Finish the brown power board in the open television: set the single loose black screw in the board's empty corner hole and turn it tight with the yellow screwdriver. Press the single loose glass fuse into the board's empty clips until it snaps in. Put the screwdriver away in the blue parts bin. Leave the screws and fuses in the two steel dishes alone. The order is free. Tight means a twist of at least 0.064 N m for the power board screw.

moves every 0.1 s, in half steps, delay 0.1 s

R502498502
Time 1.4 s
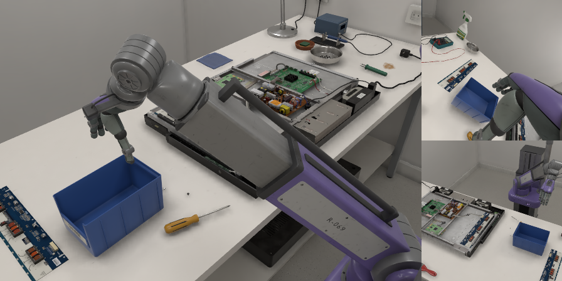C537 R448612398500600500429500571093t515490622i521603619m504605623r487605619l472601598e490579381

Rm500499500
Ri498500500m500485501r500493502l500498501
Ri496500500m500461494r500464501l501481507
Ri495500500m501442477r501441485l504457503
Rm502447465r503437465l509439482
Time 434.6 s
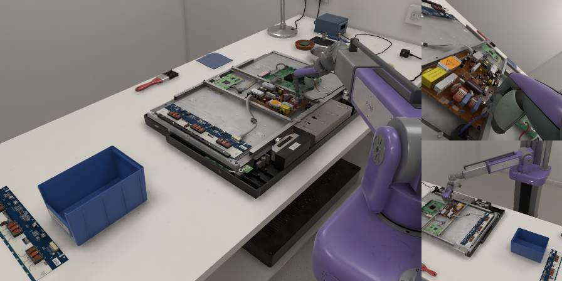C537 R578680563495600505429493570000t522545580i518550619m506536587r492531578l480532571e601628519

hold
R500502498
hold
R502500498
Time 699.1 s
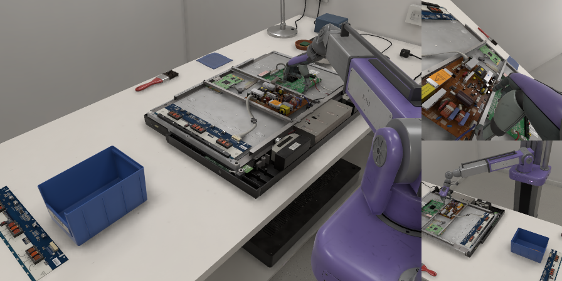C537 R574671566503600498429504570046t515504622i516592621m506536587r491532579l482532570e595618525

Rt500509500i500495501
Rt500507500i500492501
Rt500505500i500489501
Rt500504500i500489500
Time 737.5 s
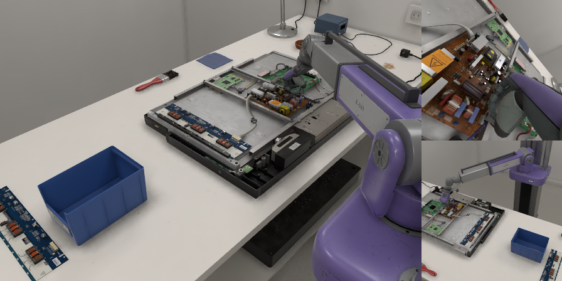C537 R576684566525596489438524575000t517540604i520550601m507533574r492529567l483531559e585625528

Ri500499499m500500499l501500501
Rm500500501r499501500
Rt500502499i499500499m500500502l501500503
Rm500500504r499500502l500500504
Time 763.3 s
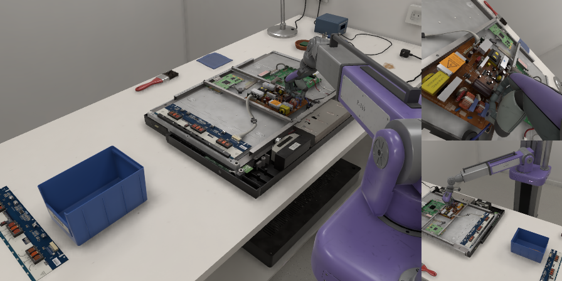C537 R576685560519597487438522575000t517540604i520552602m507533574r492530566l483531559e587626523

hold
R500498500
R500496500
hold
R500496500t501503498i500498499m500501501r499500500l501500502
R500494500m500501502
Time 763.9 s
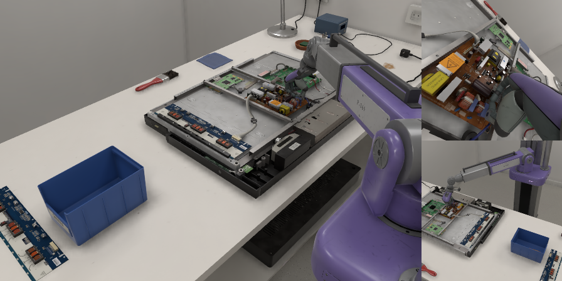C537 R576684560519597487438522575000t517540604i520552602m507532573r492529566l483531559e587625523

Rm500501503r499500501l500500503
Ri500499499
Rm500500503r500500501l501501503
Rr500500501
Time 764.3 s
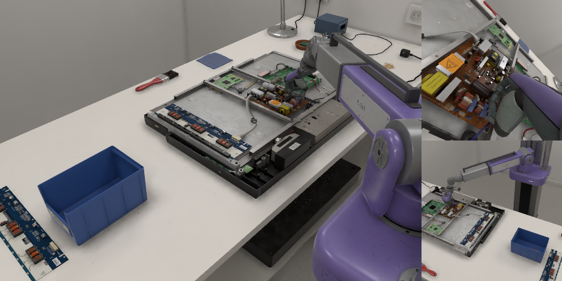C537 R576684561519597488438522575000t517540604i520552602m507533576r492529568l482530561e587625523

hold
Rl501500502
hold
hold
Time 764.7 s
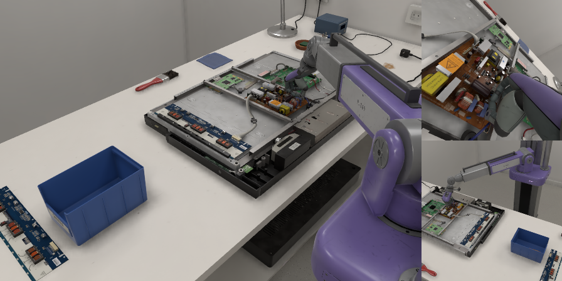C537 R576684561519597488438522575000t517540604i520552602m507533577r492530570l483531563e587625523

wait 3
Rr500500499
hold
R500500498
hold
hold
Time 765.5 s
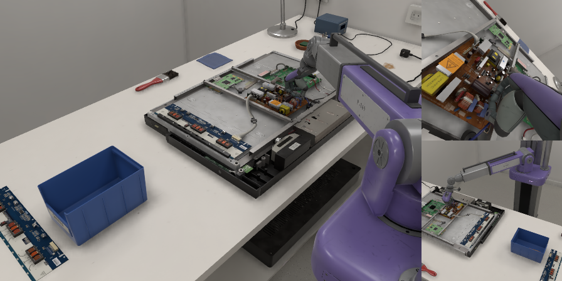C537 R576684560519597488438522575000t517540604i520552601m507533577r492530570l483531563e587625523

hold
hold
hold
hold
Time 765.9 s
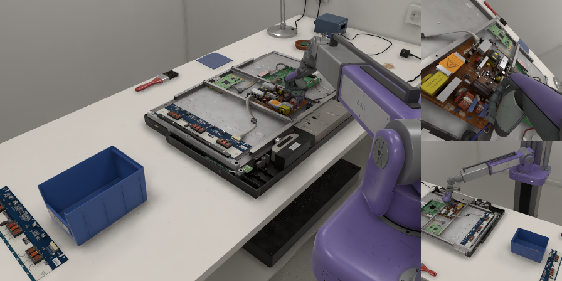C537 R576684560519597488438522575000t517540604i520552601m507533577r492530570l483531563e587625523

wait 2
Ri500498499r500500498l501500500
Rm500500499
Rr500500497l501500499
Rm500500498
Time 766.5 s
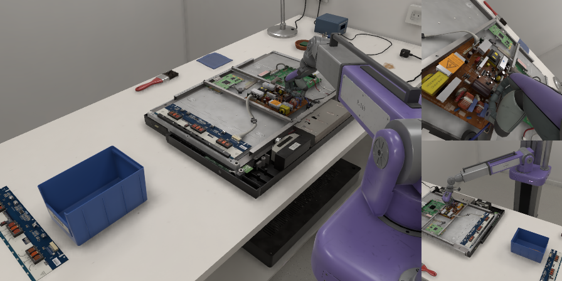C537 R576684560519597488438522575000t517540604i520552601m507533576r492530569l483530561e587625523

hold
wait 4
R502500500
hold
Rr499500498
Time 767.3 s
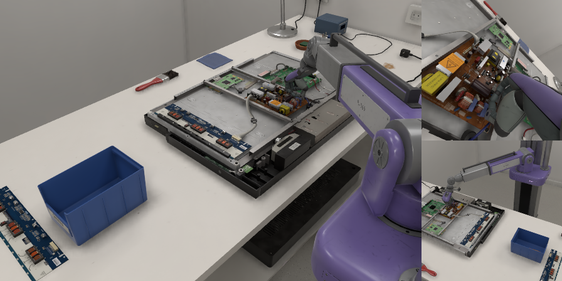C537 R576684561519597488438522575000t517540604i520552601m507533575r492530569l483530561e587625523

Rt500503498
R502498500
hold
hold
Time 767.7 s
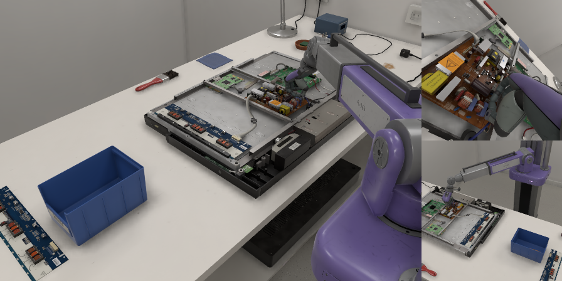C537 R576684561519597488438522575000t517541603i520552601m507533575r492530568l483530561e588625524

Rr500500498
Rm500500499l501501500
Rt501504498r500500497
Ri501498499m500500498
Rr500500497l501500499
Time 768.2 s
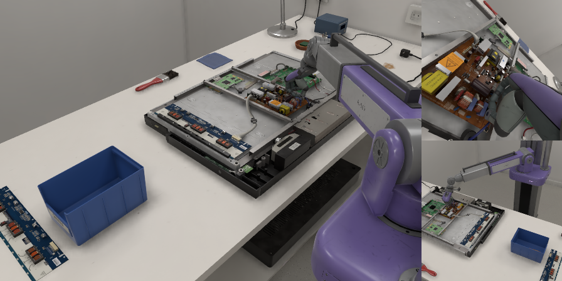C537 R576684561519597488438522575000t518541603i520552601m507533574r492530567l483531560e588625524

Rr500500497
Ri500497499m500499498r500500497
Rl500500499
Rt501505498m500500498r499500497
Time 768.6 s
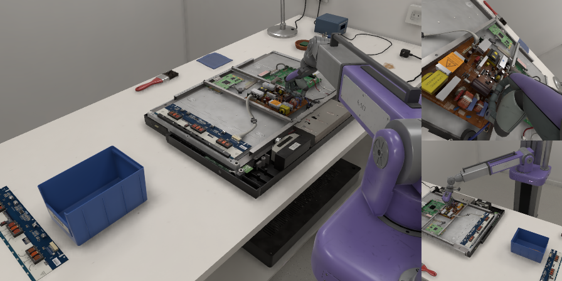C537 R576684561519597488438522575000t518541604i521551601m507532572r492530566l483531558e588625524

Ri500497498m500500498
Rt501506497
R500498498l501500500
R500496498
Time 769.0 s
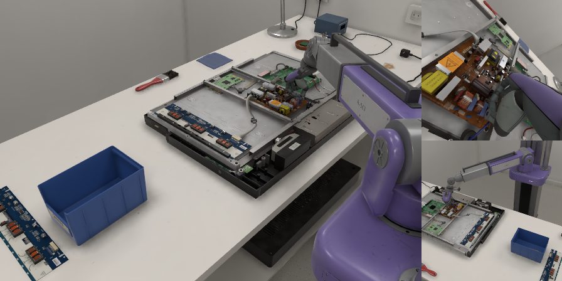C537 R576684561519597488438522575000t518541604i520551601m507533571r492529564l482531557e588625523

Ri501496498m500500499
R500496500l501500500
Rt501506496i501495497
Rt501507496
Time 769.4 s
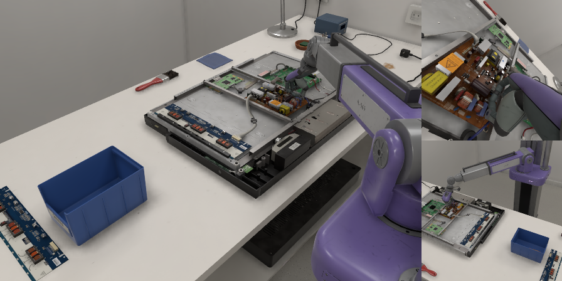C537 R576684561519597488438522575000t518541604i521551602m507533570r492529564l482531557e588625524

Rr500500499
hold
Rt501507496
hold
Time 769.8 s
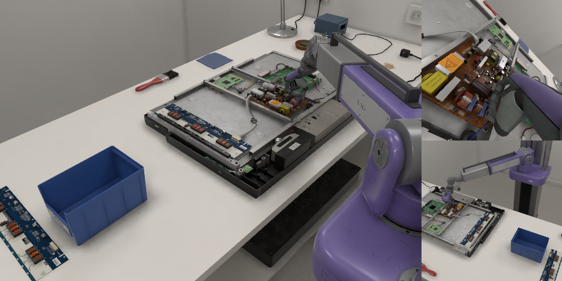C537 R576684561519597488438522575000t517542604i521551602m507533570r492529564l482531557e588625524

hold
Rt501505497i500497498m500499499r500499498l501500499
Rt500501499i499500499m499500500r500500499l501500500
Rm500500504r500500501l501500503
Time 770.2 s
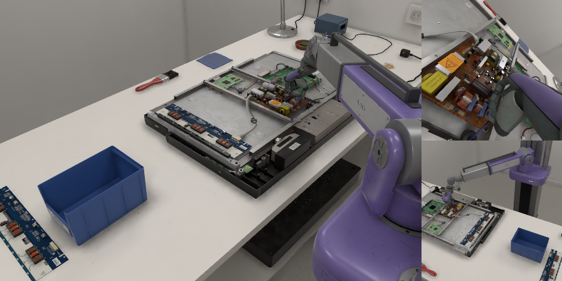C537 R576684561519597488438522575000t517541604i520552602m507532569r492529563l483531556e588625524

Rt501504497i500498498m500501506r499501504l501501505
Rt501507495i501495496m500501504r499500502l501501504
Rm500500499r499500498l501500501
Rt502507496i501494497l501500499
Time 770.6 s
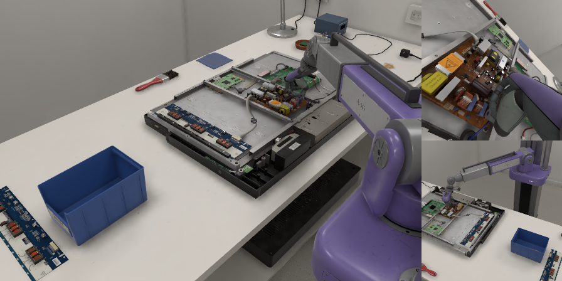C537 R576684561519597488438522575000t517542603i520551601m507533574r492529567l483531560e588625524

Rm500500497r500500496l501500498
Rm500500498
Rt501503499i501498499m500499497r500499497l501500497
Rt500501500i501500500m500499500r500500499l501500501
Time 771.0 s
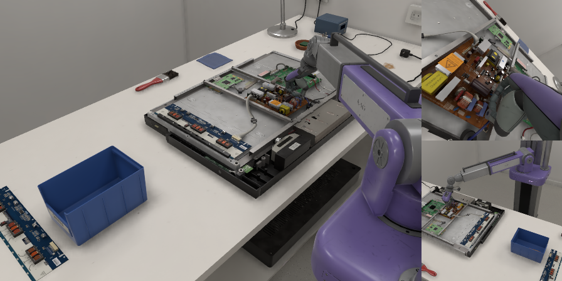C537 R576684561519597488438522575000t517541603i520551601m507533570r492529564l483531557e588625524

Rm500500503r500500502l501500504
Rm500501506r500501504l501500506
Rm500501506r499501504
Rt501501499l501501504
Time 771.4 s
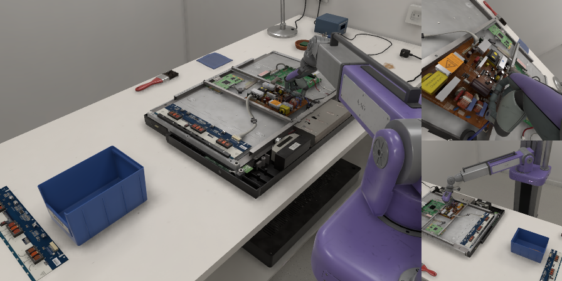C537 R576684561519597488438522575000t517541604i521552602m507533576r492530568l483530561e588625524

Rm500501503r499500501
R500492498
R500482498i499500499l501500502
R500472498500500502500
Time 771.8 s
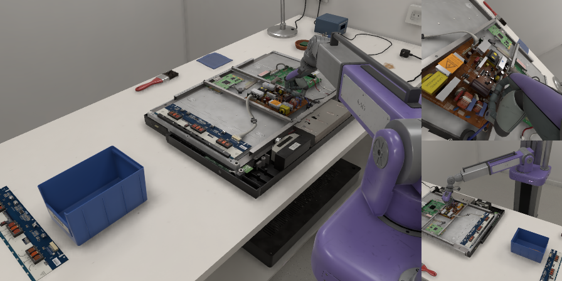C537 R576682561519597488438522575000t517541604i521552602m507534578r492530570l483531562e587623523

R499466496503498505500
R499466494508496510500t500502499r500500499
R498470492512494518500i500499500
R498474490515492521500
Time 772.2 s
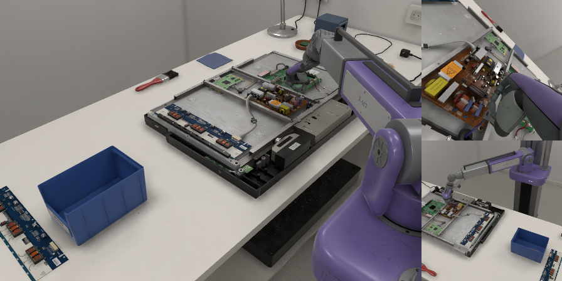C537 R575676560512599493434513574000t517541604i520553601m507534578r492530570l483531563e591619520

R498476490515492523500r500500499
R498480490515494521500
R498484492512496516500
R499490494506496511500
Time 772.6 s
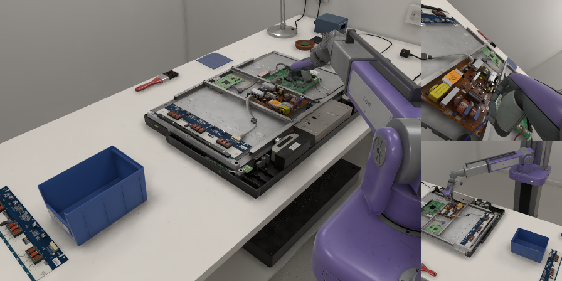C537 R574671559497600504430496571000t517541604i520553602m507534578r492530570l483531563e597620515

hold
hold
Ri501498499
hold
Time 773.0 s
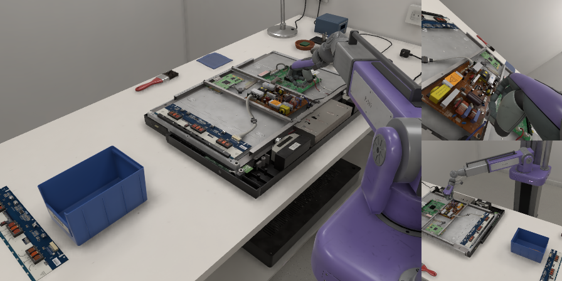C537 R574671559495600505429493571000t517541604i520552602m507534578r492530570l483531563e598620514

Rt501502499i500499500
Rt512507501i498510508m499503509r500500502
Rt532520499i497541514m497522534r498505518l500502509
Rt543534490i500572502m496576542r494544546l493518531
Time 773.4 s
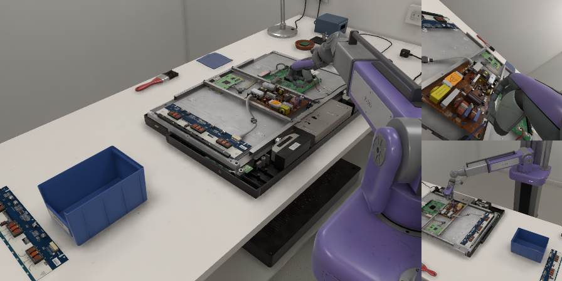C537 R574671559495600504429493571000t529546606i519564610m506537589r492530575l483531565e598620514

Rt535544478i505575484m498603518r490592534l482554537
Rt513546470i508551478m500594487r493604504l477581513
Rt495535474i507522484r496574480l483570493
Rt491518486i504505495l490535486
